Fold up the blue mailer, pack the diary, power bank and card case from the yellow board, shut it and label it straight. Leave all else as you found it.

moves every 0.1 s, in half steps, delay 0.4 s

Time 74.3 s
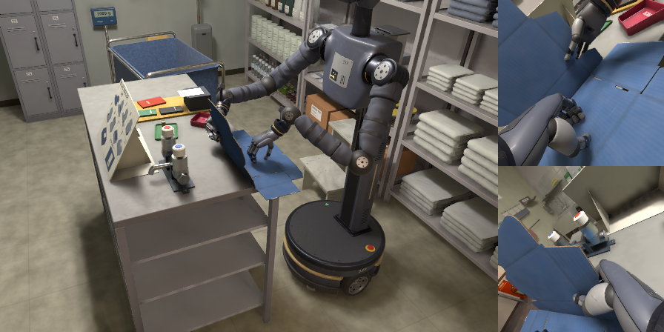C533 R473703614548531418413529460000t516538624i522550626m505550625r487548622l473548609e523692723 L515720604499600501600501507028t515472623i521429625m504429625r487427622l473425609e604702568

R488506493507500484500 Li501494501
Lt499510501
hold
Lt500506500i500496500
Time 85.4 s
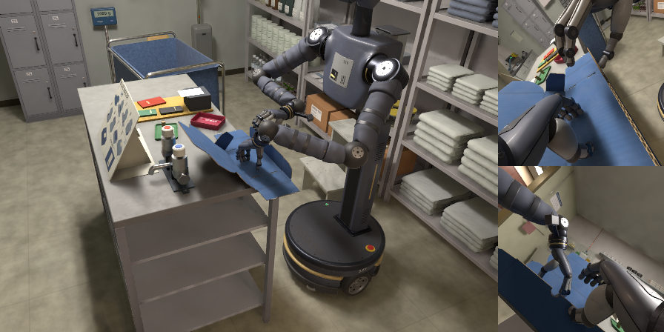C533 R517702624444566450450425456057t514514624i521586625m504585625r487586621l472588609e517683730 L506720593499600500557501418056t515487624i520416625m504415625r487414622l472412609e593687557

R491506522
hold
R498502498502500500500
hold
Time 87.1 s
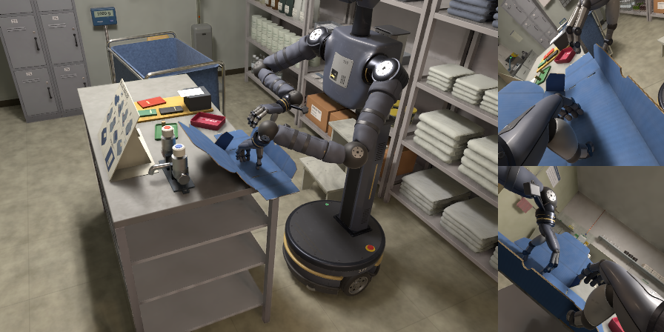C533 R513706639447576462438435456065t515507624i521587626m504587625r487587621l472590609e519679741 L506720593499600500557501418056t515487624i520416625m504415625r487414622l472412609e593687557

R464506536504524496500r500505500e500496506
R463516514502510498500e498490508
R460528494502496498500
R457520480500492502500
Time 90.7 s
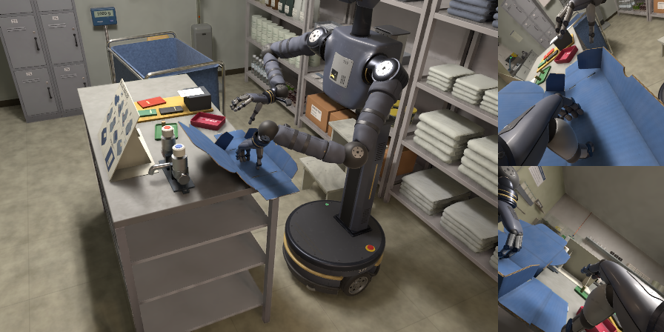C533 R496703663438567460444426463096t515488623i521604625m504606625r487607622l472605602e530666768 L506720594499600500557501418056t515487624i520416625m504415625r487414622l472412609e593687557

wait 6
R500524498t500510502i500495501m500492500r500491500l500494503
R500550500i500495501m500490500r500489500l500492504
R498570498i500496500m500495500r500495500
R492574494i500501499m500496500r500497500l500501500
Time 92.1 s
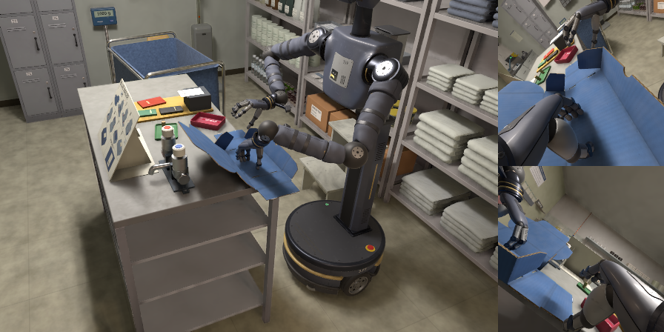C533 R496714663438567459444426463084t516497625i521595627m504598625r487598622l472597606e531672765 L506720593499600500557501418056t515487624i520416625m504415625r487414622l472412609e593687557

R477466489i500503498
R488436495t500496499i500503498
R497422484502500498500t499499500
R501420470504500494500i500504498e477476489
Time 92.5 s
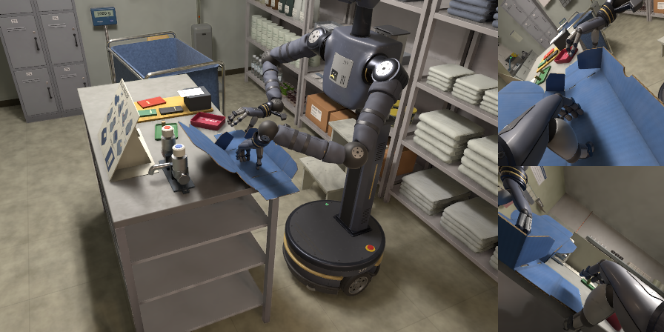C533 R490719660438567459444426464081t515500625i521596627m504597625r487597622l473596607e529673762 L506720593499600500557501418056t515487624i520416625m504415625r487414622l472412609e593688557

R508428456506500492500e467484470
R511438445508500490500t500511502i500505499m500498500r500498500l499500500e464498456
R517450433509500488500t501525502i500498500m500494500e459510438
R521460425509500488500t502537500i500491502m500491500e456516420
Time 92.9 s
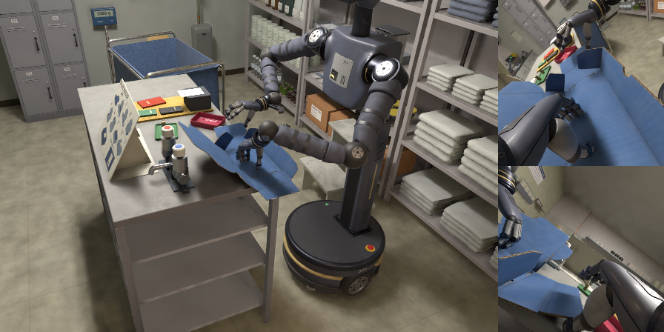C533 R488706657439568460443427463087t516494624i521595627m504596625r487597622l473596607e526668763 L506720593499600500557500418056t515487624i520416625m504415625r487414622l472412609e593687557

R522472419509500486500t502530499m500493500l500501500e456518408
R522484419509500486500t500483499i501507497m500505500r500501500l500503499e461518402
R526496419509500486500t500467499m500508500e469520397
R530506417509500486500t500463497i500508497e477520395
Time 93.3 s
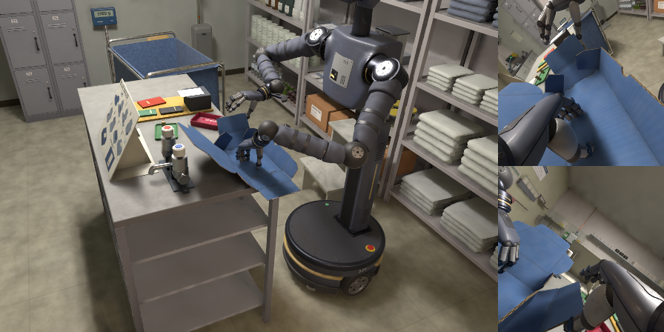C533 R492693646445575464437434459072t515506625i521594627m504592625r487595622l472594607e517669750 L506720593499600500557500418057t515487624i520416625m504415625r487414622l472412609e593687557

R530518417509500488500t502477495i500501499r500501500e489524398
R525524431508500490500t503486496i500499500e498520418
R501498488505500488500t505492498e495494482
R472466547505500488500t508497499e488464551
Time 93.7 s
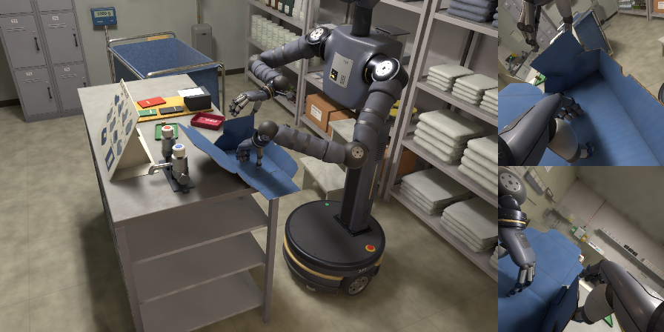C533 R498691629453583469431444455080t513500625i521596626m504594625r487596622l472596606e510673729 L506720593499600500557500418057t515487624i520416625m504415625r487414622l472412609e593687557

R450456582507500486500t508502500e490446589
R444462589511500483500t505506501e496440594
R445464573515500477500t503507502 L504518498
R456466548517496475500t498509502 L506508498
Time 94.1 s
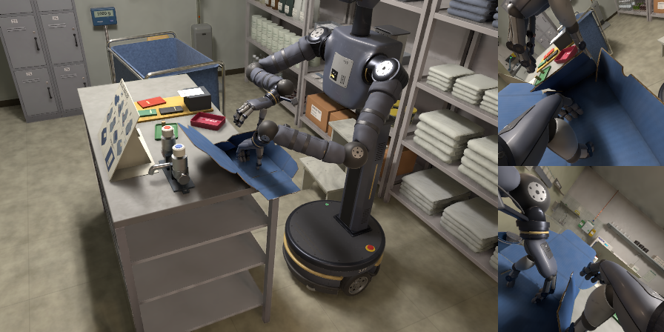C533 R500691621460588474426453452096t513484621i521596625m504596625r487596622l472596606e509671724 L506720593499600500557501418057t515487624i520416625m504415625r487414622l472412609e593687557

R477482513515486481500t497508502 L506472498
R499500486513476487500 L504428496i501499500
R513510471512470491500t498503501 L502402492500496500500t500502500
R515514469510466494500 L507410486500492498500
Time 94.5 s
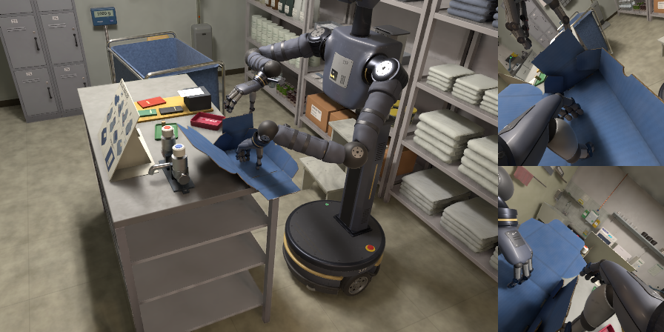C533 R490683639473595482421468448090t519491623i521596625m504596625r487596622l472596606e508659739 L506720593499600500557500418057t515487624i520416625m504415625r487414622l472412609e593687557

R515518467508466494500 L513440467502480496500
R514518465508466494500 L518468449504470496500
R516518465510466494500 L523486439504464494500
R517516467510466494500 L525492435504462494500
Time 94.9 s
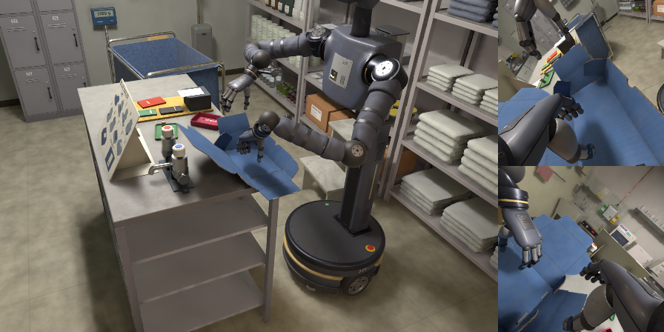C533 R490683636484598488430481431083t516498624i521596625m504596625r487596622l472596606e506657738 L507706592500600500559500419061t515491624i521415626m504415625r487414622l472412609e591682553

R515516467508466494500e491492472 L525494435504462494500
R513516467508468496500 L525494437504462494500
R515516467508468496500 L525492437504462494500
R515518467508466494500 L525492435504462494500
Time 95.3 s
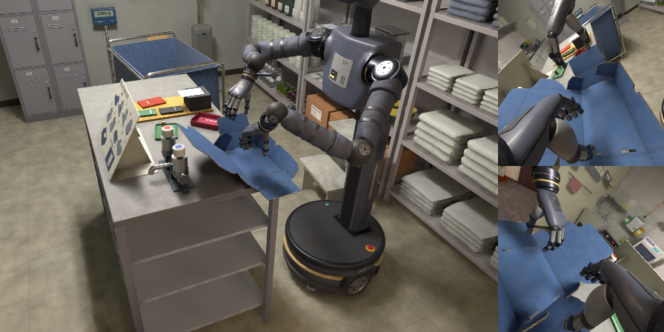C533 R494687629492599492449489415083t515498625i521596625m504596625r487596622l472596606e505656733 L511699581504600502575499434062t515491624i521415626m504415625r487414622l472412609e598680547

R513528469508466496500 L525492433502462494500
R511538471506466498500 L525494435502462494500
R509550476502466498500 L521496439504462494500
R507558478500464498500 L515496443504460494500
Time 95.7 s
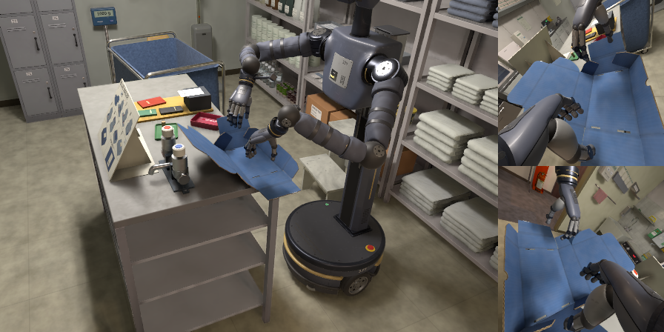C533 R497690622497600497471496404083t515498625i521596625m504596625r487596622l472596606e503655725 L517697568506600507591497458062t515491624i521415626m504415625r487414622l472412609e608679543

R505564480500464500500 L506500450504460494500
R505564478500466500500 L492506458504462496500
R505562480500468500500 L475514469506462496500
R503558484500472500500 L461518480506462496500
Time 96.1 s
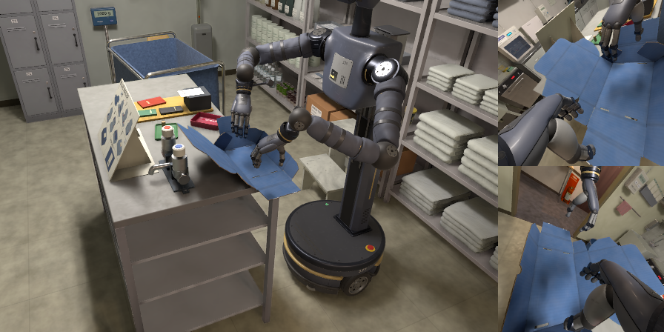C533 R499699616500600500497500400083t515498625i521596625m504596625r487596622l472596606e503659719 L521696554508599512599494485062t515492624i521415626m504415625r487414622l472412609e615677539

R502552492498484502500e507518484 L451522488506462496500
R500544498 L448522494506464498500
R500538502500500500500 L452522496506468498500
R500530500 L460518496504472498500
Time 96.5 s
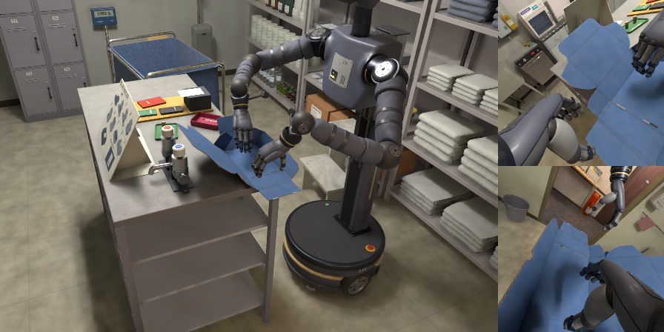C533 R500712612501600500522500402083t515498625i521596625m504596625r487596622l472596606e505666712 L518698546507598518599490514062t515492624i521415626m504415625r487414622l472412609e612677540

R500522502 L476510497502482500500
L492506498500494500500
Rm500502501
Rm500503501
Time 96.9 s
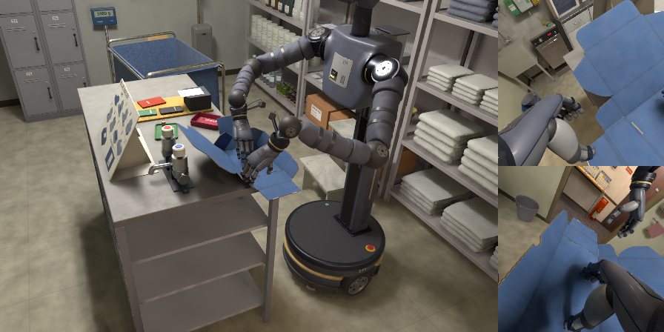C533 R500720611500600499526499403083t515498624i521596625m504595625r487596622l472596606e506668711 L508702545505597524592486537062t515492624i521415626m504415625r487414622l472412609e603679544

hold
Rm500504501
Rt500502500 L496502498
Rm500505502 L494502498
hold
L496502498
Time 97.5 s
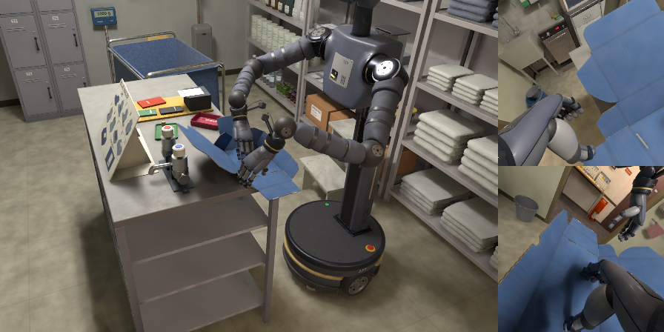C533 R500720610500600499526499403083t515497624i521596625m504594624r487596622l472596606e506668711 L506703545503597525590486542062t515492624i521415626m504415625r487414622l472412609e603679545

Rm499505502
Rm499505501
Rm499506501 L496514504
Rt500502501 L497532516500498500500
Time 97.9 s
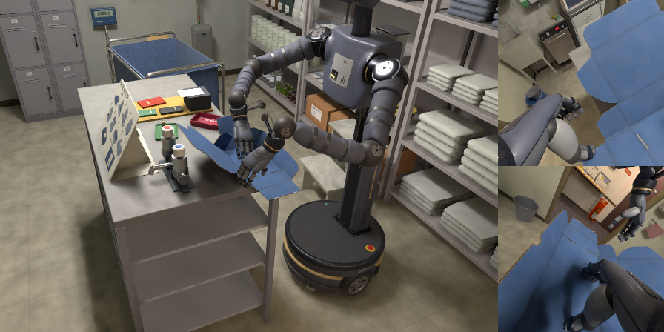C533 R500720611500600498526498403083t515497624i521596625m504595625r487596622l472596606e506668711 L506703545503597524590486542062t515492624i521415626m504415625r487414622l472412609e602679545

L495552530
L496566538500496500500
Rm499507501 L510560540
L534534536
R500522502 L552512534500498502500
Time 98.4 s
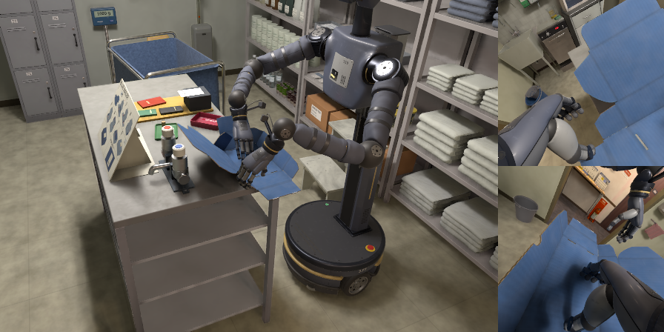C533 R500720611500600498526498403083t515498624i521596625m504595625r487596622l472596606e506668711 L506707547503597524589486543062t515492624i521415626m504415625r487414622l472412609e603682547

Rm499508501 L560500533498498504500
L556496541494500506500
L544490550490502506500
L527488559486502507500
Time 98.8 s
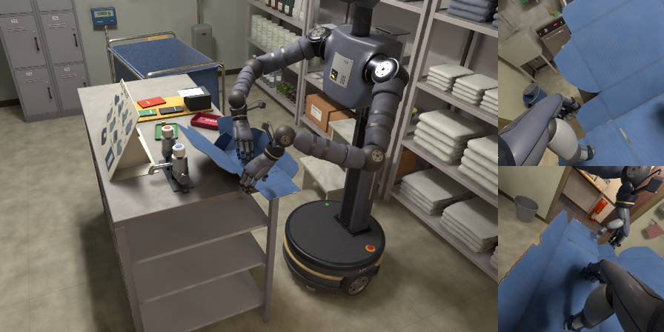C533 R500720611500600498526499403082t515498625i521596625m504595625r487596622l472596606e506668711 L510716556502597524589487544062t515492624i521414625m504415625r487414622l472412609e611687548

Rt501502500m499509501 L509488566484502507500
Rm499509500 L493492568484500507500
L477498565482500507500
Rt501502500m499510500 L463506558480500505500
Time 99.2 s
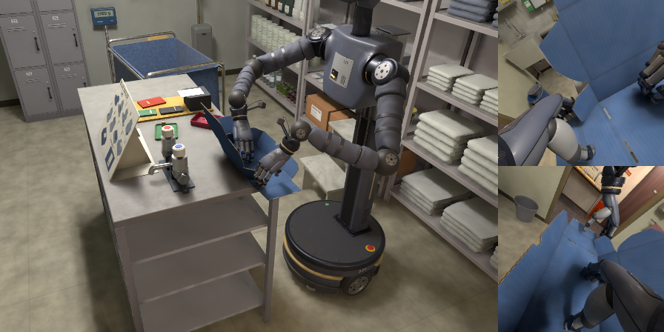C533 R500720611500600498526498403083t515498625i521596625m504595625r487596622l472596606e506668711 L522715565497598518589494545062t515492624i521414625m504415625r487414622l472412609e620690548

L450514548478500503500i500501500
L441522533482500503500i500501500
L437526513490500502500e451502524
Rt501501500m500507501 L458510504496500502500
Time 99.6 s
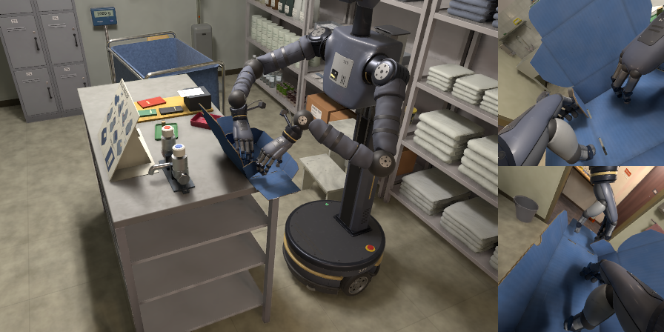C533 R500720611500600499526499403083t515498624i521596625m504596625r487596622l472596606e506668711 L520713579491599505589505545062t515492624i521414625m504415625r487414622l472412609e612695555

Rm500505501 L496476508
L523440511498500506500i500499500
Rm500504501 L530412507495500512500i500498500
L528406501493500516500
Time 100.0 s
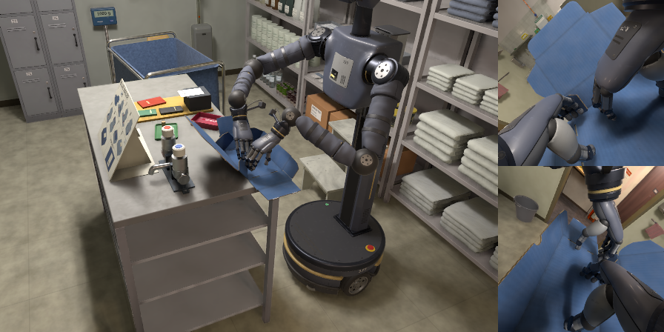C533 R500720611500600499526499403084t515498624i521596625m504599625r487596622l472596606e506668711 L508717585490599494589512545061t515492624i521416625m504415625r487414622l472412609e602696561

Rt500502501m500503501 L524414499493500514500i500499500
L516440497494500510500e491482484
Rm500502501 L506474498
hold
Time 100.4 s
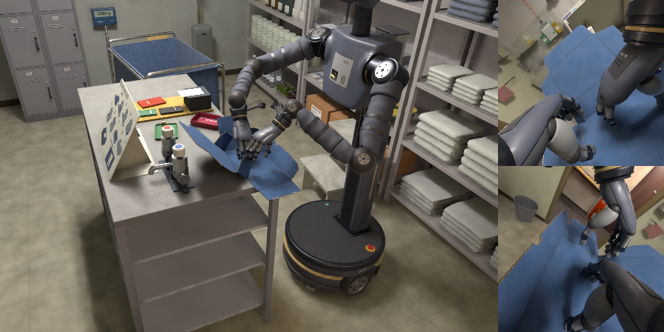C533 R500720611500600498526498403085t515497624i521596625m504599625r487596622l472596606e506668711 L512702587483598491588519544062t515492624i521415625m504415625r487414622l472412609e602694558

hold
Rt500507501i500497500m500499500
Rt500512501i500494501m500498500
Rt500515501i500493501m500496500 L512506489498496500500t500508500i500492500m500492500r500492500l500493498
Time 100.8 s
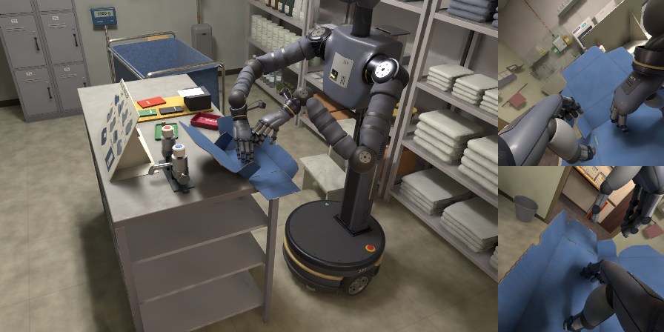C533 R500720610500600498526498403085t515497624i521596625m504598625r487596622l472596606e506668711 L515692586476596488586526543062t515492624i521414625m504415625r487414622l472412609e601692556

Rt500513501i500496501 L539512476496488504500t500517500i500484500m500483500r500486499l500487495
Rt500510501i500497500m500497501 L566520463494480508500t500519499i500481499m500480500r500483500l500486494
Rt500507501i500499500 L584524452492476510500t500513498l500490495
Rt500504501 L592526450491474512500r500493500
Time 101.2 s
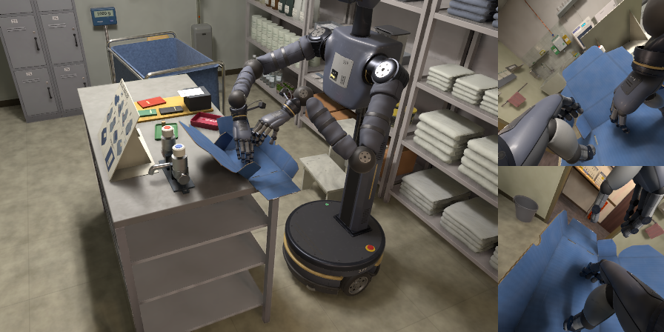C533 R500720610500600499526499403083t515498625i521593626m504598625r487596622l472596606e506668711 L515692586476596488586526544062t515492624i521414625m504415625r487414622l472412609e602692556

Rt500502500i500501500 L592526450491474512500r500496500
Rt500501500m500499500 L570528461491484514500e605480479
Ri500502500 L537534482487504519500e595470480
Rt500501500 L514538499483518523500e583468482
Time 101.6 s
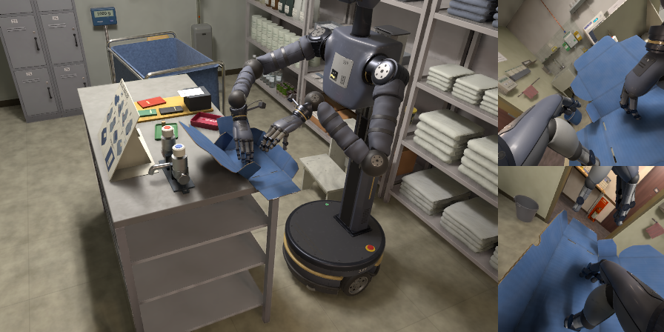C533 R500720610500600499526499403080t515500625i521592626m504597625r487596622l472596606e506668711 L530696578472594480577534554096t515511623i521396625m504394625r487396622l472397603e621694552

Rt499500500 L506538506481524523500
Ri500503500 L492540500485524519500
Rt500499500 L470544491493524512500
L453534482496520506500
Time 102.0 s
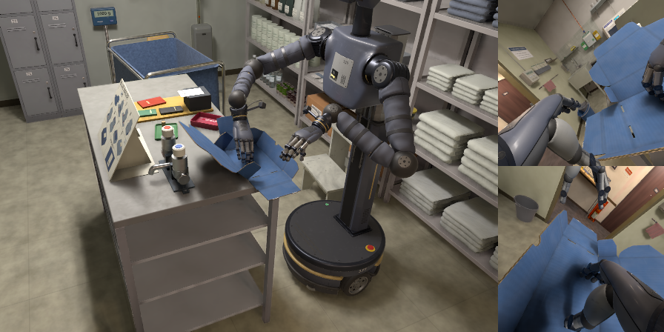C533 R500720610500600499526499403080t515500625i521592626m504597625r487596622l472596606e506668711 L543701571461587470568549554096t515512623i521396625m504394625r487393622l472396602e641689548

L449516478496510506500
L457498482495502512500
Ri500503499 L476488491489500523500
L480482499489500525500
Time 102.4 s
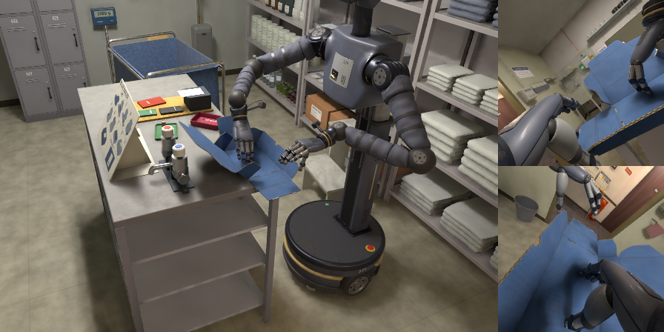C533 R500720610500600499526499403080t515500625i521593626m504597625r487596622l472596606e506668711 L539709571446579471570561537096t515512623i521396625m504394625r487393622l472396602e647684546

L468478503493500514500
L452476510e456520508
L445474525502500496500t501498501e440524509
L448480538504500492500e433530519
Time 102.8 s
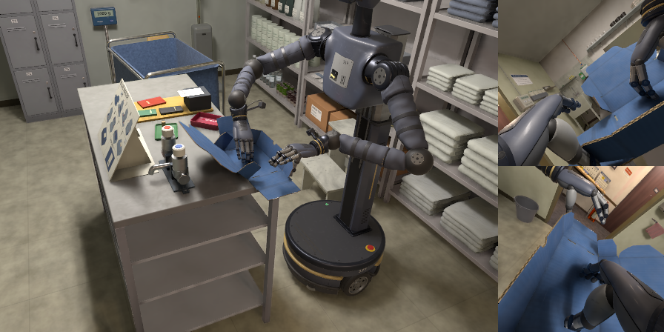C533 R500720610500600499526499403080t515500625i521593626m504597625r487596622l472596606e506668710 L532708568436570468563571531096t515513622i521396625m504394625r487393622l472396602e646688548

L454486550504500494500t502498501e435536529
L465498558504498494500t502498500e442540541
L477514563504494494500e450544550
L491528560506492492500e462540554
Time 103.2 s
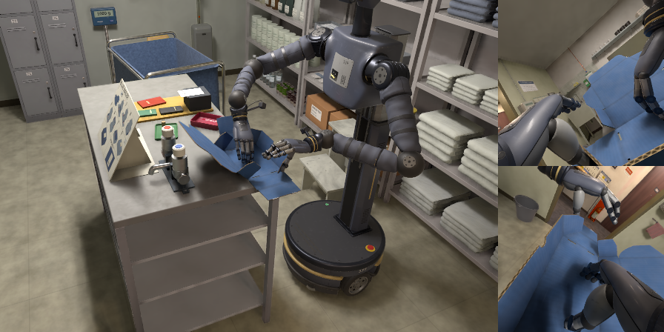C533 R500720610500600499526500403082t515499624i521595625m504596624r487596622l472596606e506668710 L523703572435568467561573530096t514513622i521396625m504394625r487393622l472396602e635693551

L504540554507490486500t501500500e476534551
L506518536509494482500t501499500
L495466516509502482500t501498500
L482430499511512479500
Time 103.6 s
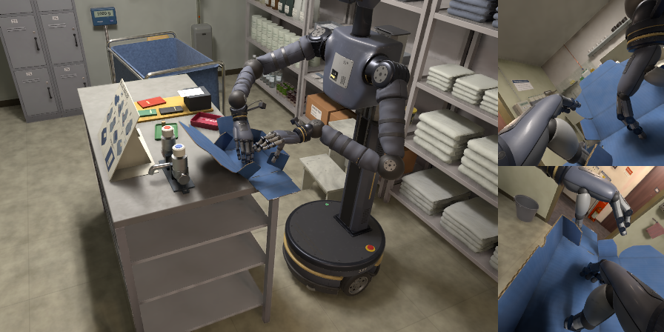C533 R500720610500600499526500403082t515499624i521595625m504596624r487596622l472596606e506668710 L517703585439572467563569534096t516510623i521396625m504394625r487393622l472396602e624702560

L478428493513518475500t500498501
L485440485511518477500t499502501e454462460
L501458476507514486500t499504500
L526478457502508498500
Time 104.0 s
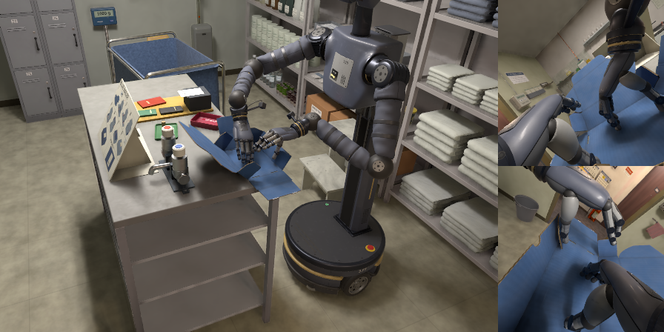C533 R500720610499600499526500403082t515499625i521595625m504596624r487596622l472596606e506668710 L518702591449581471571559539096t516508623i521396625m504394625r487393622l472396602e617702563

L553496435496502510500
L570508421493498518500t500501500
L576516418491500522500e662438450
L573528425491502524500e662420462
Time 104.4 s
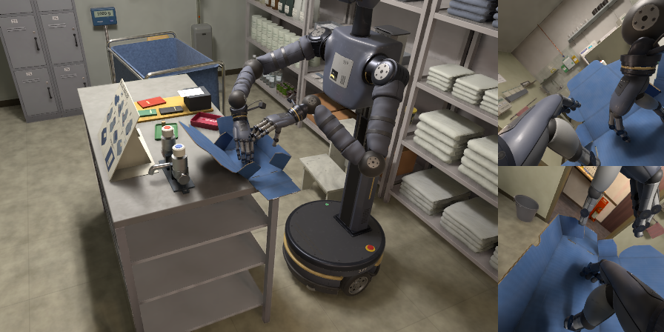C533 R500720610500600500526500403082t515499625i521595625m504596624r487596622l472596606e506668710 L517691587457589482582546534096t516511623i521396625m504394625r487393622l472396602e614695555

L569544433491504526500e645410475
L565552443489508525500e618416491
L556552451491508522500e588436502
L540542466495506516500e556464509
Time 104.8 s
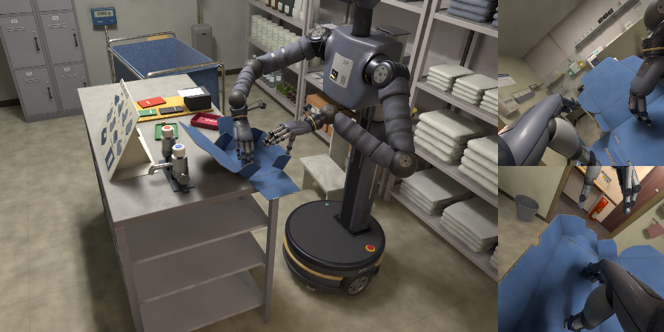C533 R500720610499600499526500403082t515499624i521595625m504596624r487596622l472596606e506668710 L532692571445581478575559531096t515512623i521396625m504394625r487393622l472396602e647683545

L519524483
hold
L496502498500500500500
hold
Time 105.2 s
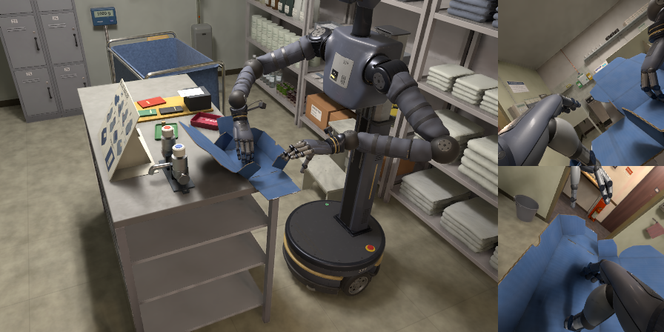C533 R500720610499600499526500403082t515499624i521595625m504596624r487596622l472596606e506668710 L545702559431568476564573523096t515512623i521396625m504394625r487393622l472396602e666669544

hold
L498524500t500494502i500505501m500508500r500508500l500505503
L498548500i500505501m500510500r500510500l500507504
L496570498t500494501m500505500l500503502
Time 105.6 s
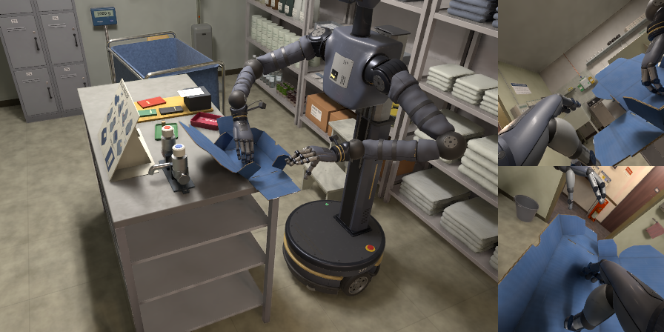C533 R500720610500600499526500403082t515499624i521595625m504596624r487596622l472596606e506668710 L546703558429567477563575521096t515512623i521396625m504394625r487393622l472396602e667669544

L490576496t499495500m500504500l500503502
L480552491
L469522487t499498500i500495498r500501500
L465504484t500491501i500497499m500502500
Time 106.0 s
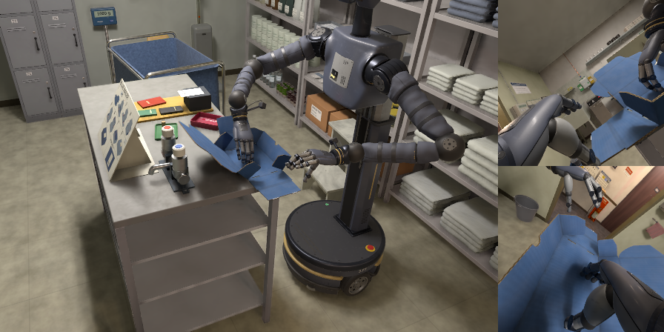C533 R500720610499600499526500403082t515499624i521595625m504596624r487596622l472596606e506668710 L546710558429567476563575521090t516507625i521404627m504402625r487401622l472401605e668675549

L467494483t500499500i500494498m500501500e475504489
L479466487500500498500i501496498e483480475
L488438495i501495498e490460464
L484422507500500496500m500499500e484458461
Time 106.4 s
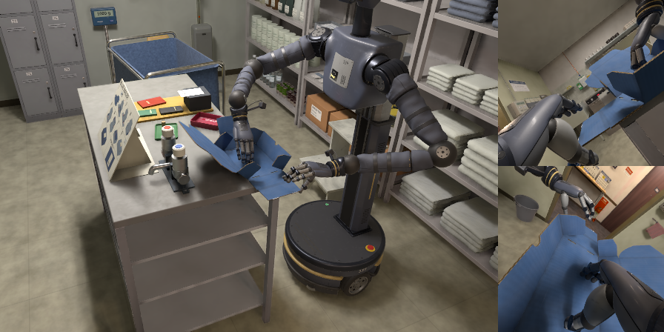C533 R500720610499600499526500403082t515499624i521595625m504596624r487596622l472596606e506668710 L542719556429567477563575521084t515503625i520405627m504404625r487403622l472403606e665683552

L477420521502500494500i500496498e472466463
L470428533504500490500i500496498e459482470
L464440542503500488500t500492501i500494498m500502500r500502500l500498499e447500478
L458450552505500486500t500479502i500501500m500506500
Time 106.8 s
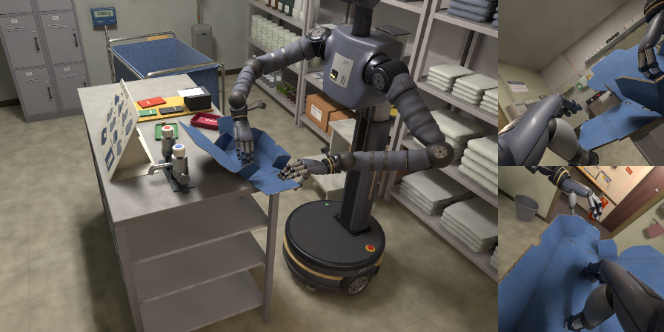C533 R500720610499600499526500403082t515499625i521595625m503596624r487596622l472596606e506668710 L538710554430567476564574522084t515504624i521405627m504405625r487404622l472403606e661677546

L455460560505500486500t501467500i500507501m500509500
L451472566505500484500l500498499
L449486568507502482500t501515499i500492497m500495500r500498500l500502501
L449496570507502484500t501530499i500489497
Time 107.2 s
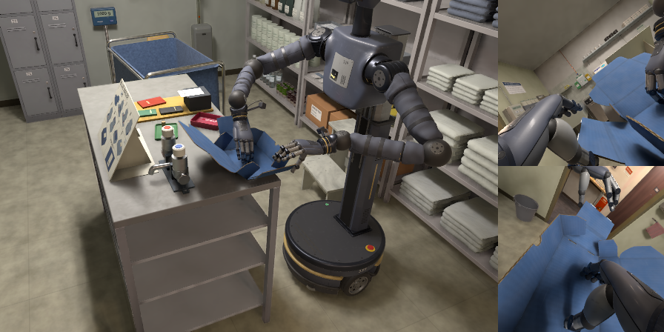C533 R500720610499600499526500403082t515499625i521595625m503596624r487596622l472596606e506668710 L532695562435573478569569523084t515503624i521404627m504405625r487404622l472402606e650677541

L451506574505500484500t501534497i500489497e396546539
L455520574503500486500t502522495i501493497e406542546
L461524562503500488500t503513496i501494497e426532543
L489500513506500490500t505507498
